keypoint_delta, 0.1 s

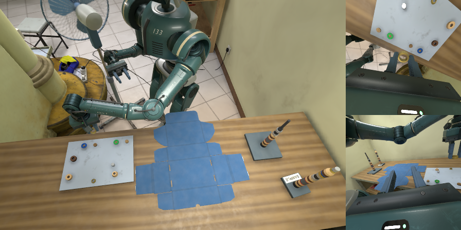R -250 724 695, 54 -1 -84, -84 -1 -54, 42. L -370 776 413, 0 100 -1, -94 0 -35, 28. Base. Camera 967, 1 84 54, 100 -1 0

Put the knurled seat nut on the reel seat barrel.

L494471498514500500488500502 B500500500
